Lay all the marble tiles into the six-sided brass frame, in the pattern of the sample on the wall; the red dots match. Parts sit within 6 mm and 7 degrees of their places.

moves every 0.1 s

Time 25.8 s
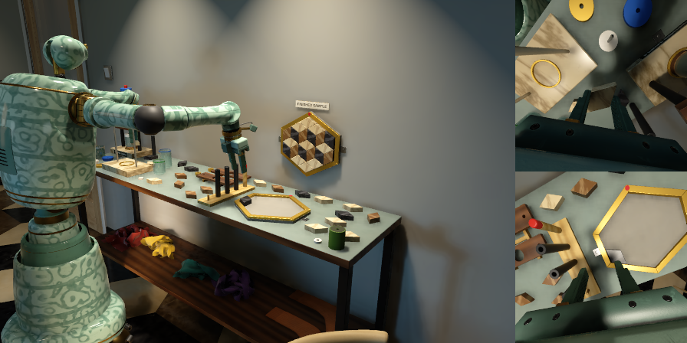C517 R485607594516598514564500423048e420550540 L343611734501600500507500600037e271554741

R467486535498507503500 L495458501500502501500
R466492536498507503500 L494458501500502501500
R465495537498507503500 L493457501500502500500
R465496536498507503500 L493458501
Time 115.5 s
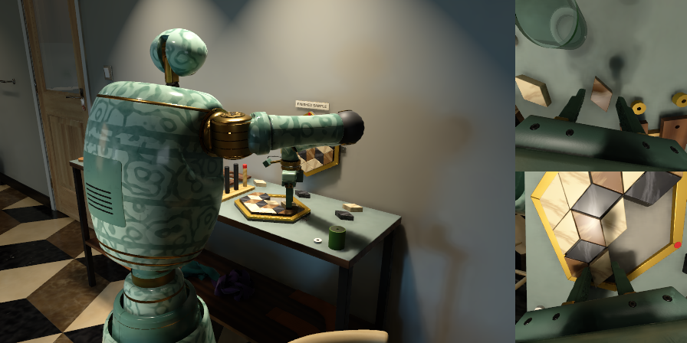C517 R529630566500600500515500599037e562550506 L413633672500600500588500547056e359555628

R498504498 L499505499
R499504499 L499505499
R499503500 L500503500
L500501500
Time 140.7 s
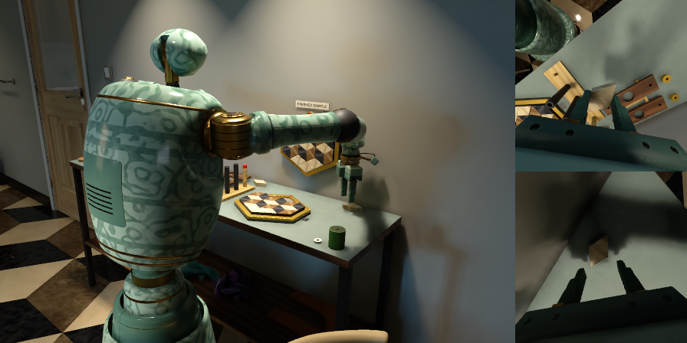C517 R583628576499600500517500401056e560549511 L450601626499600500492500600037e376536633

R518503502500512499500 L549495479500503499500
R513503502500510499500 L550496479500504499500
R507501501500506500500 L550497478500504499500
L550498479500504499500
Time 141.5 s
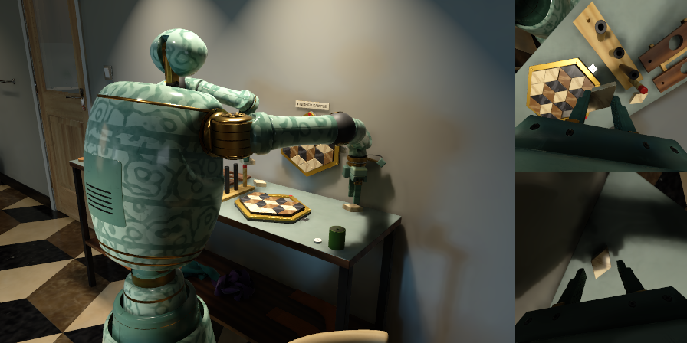C517 R588629577500600499504499400056e558552515 L494601607499600500504500600037e423532629

L549506480500504499500
L548511480500503499500
L542521483500503499500
L534532487500504499500
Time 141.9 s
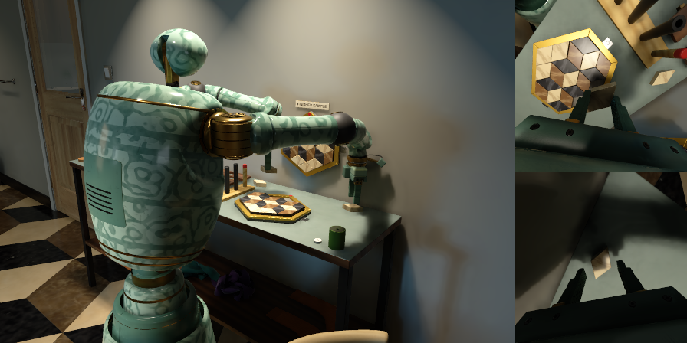C517 R588629577500600500505500400056e558552515 L512606600499600499508501600037e443538618

L521540493501504498500
L509542498501503498500
L503536500500503499500
L500526501500503500500
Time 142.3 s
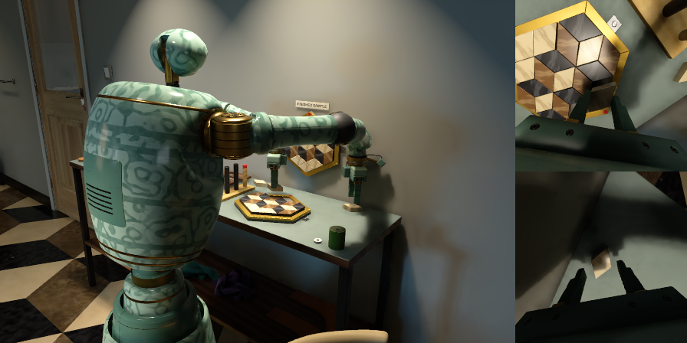C517 R588629577500600499505500400056e558552515 L518624597500600499514501599037e449551614

L499513501
hold
hold
hold
R500506500501503500500 L500505500500501500500
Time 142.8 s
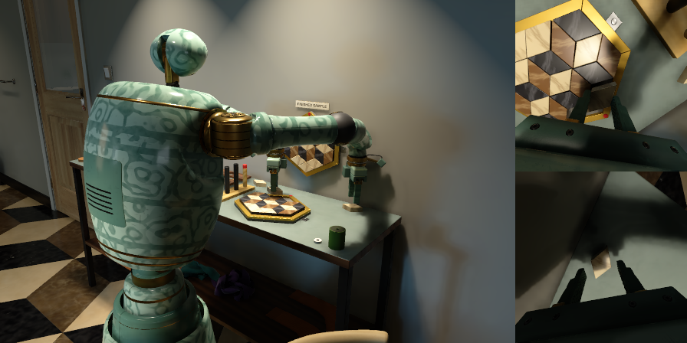C517 R588629577500600500505500400056e558552515 L517627597500600500515500599037e449553614

R500512500501505499500 L500510499
R500512499 L499509498
R499508500500501500500 L497505497
R500505500 L497503498
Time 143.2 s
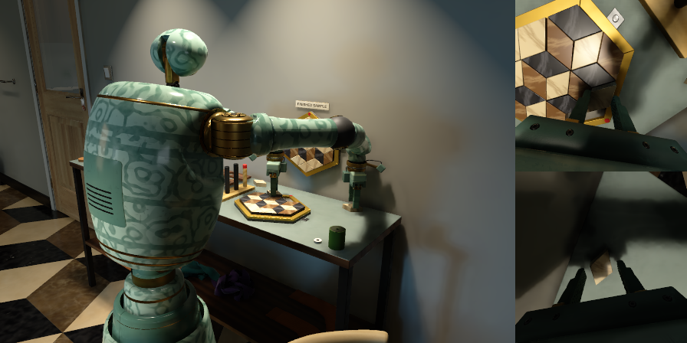C517 R588634577500600500500500400056e558555515 L517630597499600500516501599037e449556613

R500504499 L499504499
R499503499
R500501500 L500501499
R500500500
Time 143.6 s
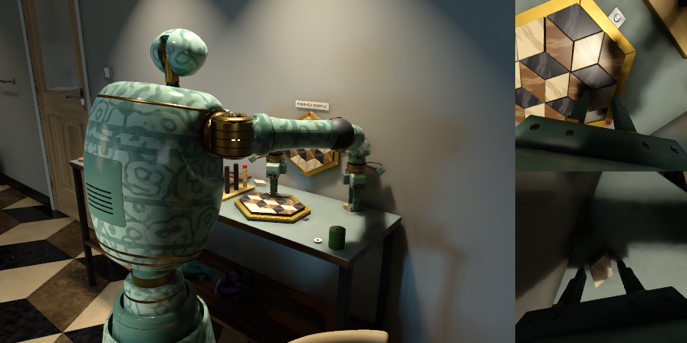C517 R588636577500600500500500400056e558556515 L517632597499600500516501599037e450557613

hold
R499499500500500500473 L499499500500500500510
L499499500500500500508
hold
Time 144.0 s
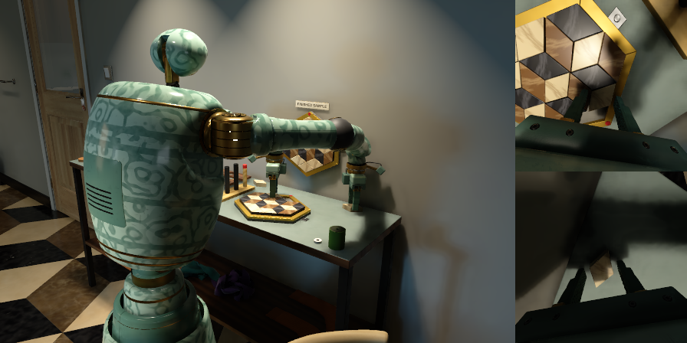C517 R588636577500600500500500400056e557556516 L517632597499600500516501599045e449557613

hold
hold
hold
hold
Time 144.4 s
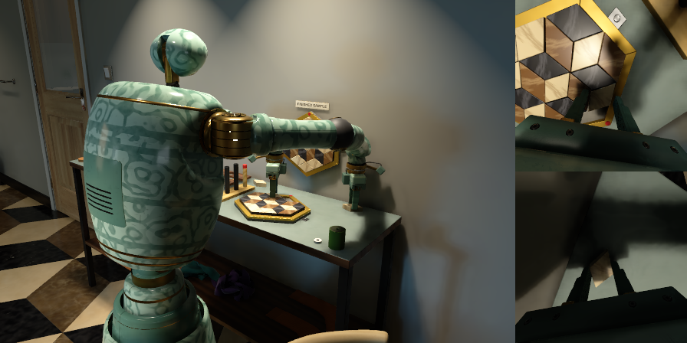C517 R588636577500600500500500400037e557556516 L517632597499600499516501599045e449557613

hold
R499498499 L499499501
R497491500 L498495506
R492483501500502500500 L496491512500500500511
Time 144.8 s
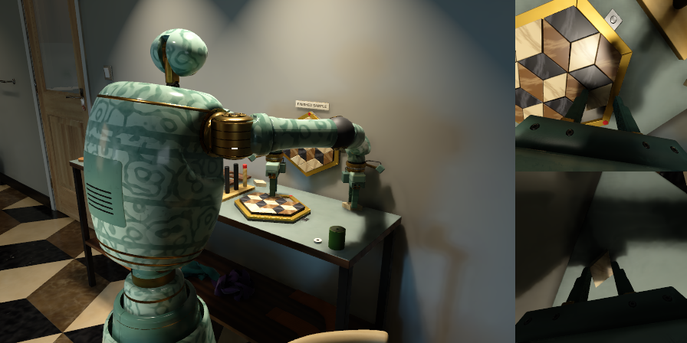C517 R587633577500600500499500400037e558555515 L517631599499600500516501599048e449556614

R479480503500503500500 L493490522
R466481505500503500500 L491492531500501499500
R457486506499503500500 L490495536
R453491507499503500500 L488497540
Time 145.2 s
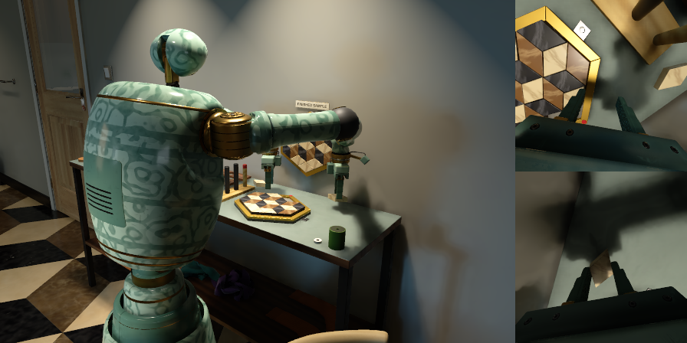C517 R572627579501600500494500400037e559548512 L512628613500600499517501599056e443555619

R452495507500503501500 L488497541
R451496507500503501500 L488498541
R451497507500503500500 L488499541501501500500
R452498507500503500500 L488500539e492500506
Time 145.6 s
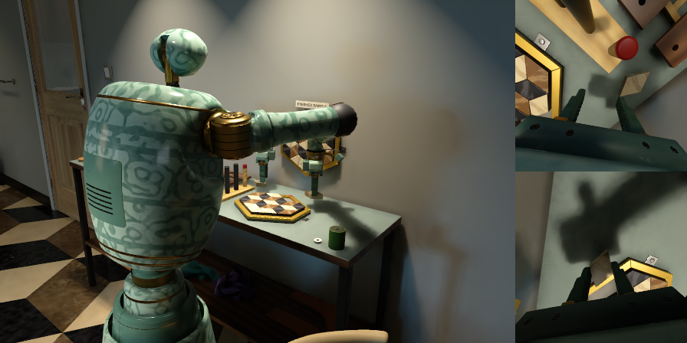C517 R551625583501600500489501401037e558546514 L507627631500600499518500598056e437556623

R455500507500503501500 L490501536
R459501506500503501500 L491501532
R469503504500503500500 L493503525
R479503503500502500500 L495503518
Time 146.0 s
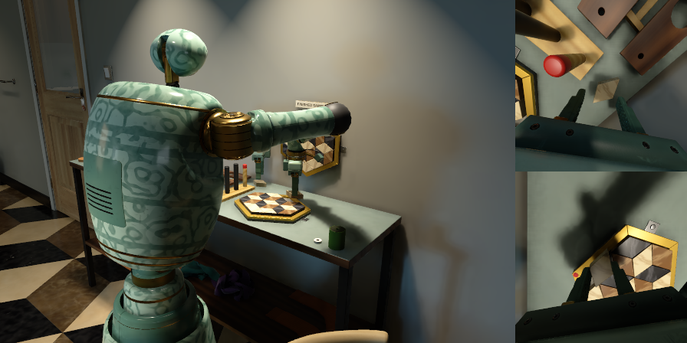C517 R535626585501600500485500401037e556546519 L504629644500600499518501598056e435558624

R489502502 L497502509
R496500500
hold
hold
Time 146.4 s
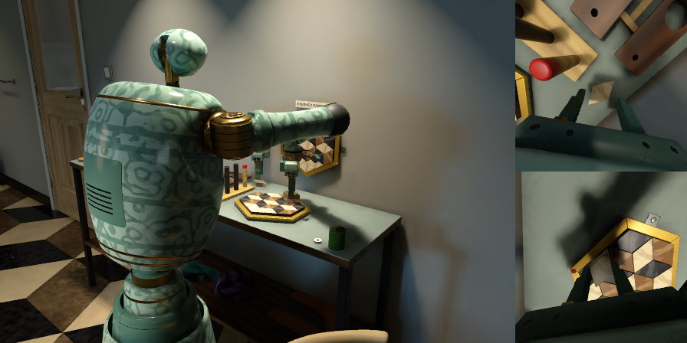C517 R533627585500600500485500401037e555547520 L503629646500600500518500598056e435558624

R500505500500501500500e499500502 L500505499500502500500
R500510500 L501511499500503500500
R499509499 L501511499
R498505496 L500508500
